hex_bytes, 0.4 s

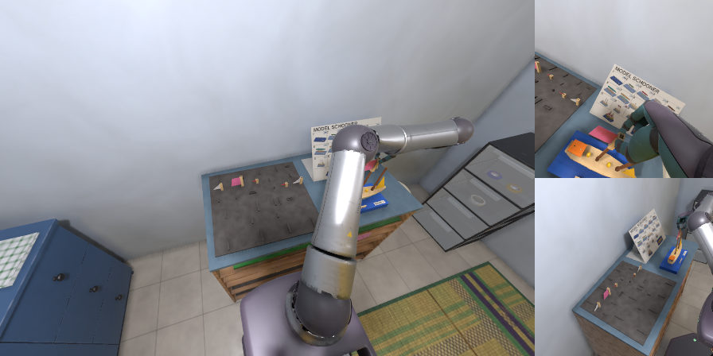R 447 504 559, -21 98 -2, -26 -4 96, 2, tips 15 34 124, 16 56 125, 7 45 62, -10 42 56, -22 42 51. Base. Head -16 47. Camera 811, 0 74 67, 100 0 0

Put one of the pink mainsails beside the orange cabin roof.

7F07FA851800800800FEC800800800800800800800800800800800800800800800800800800800800
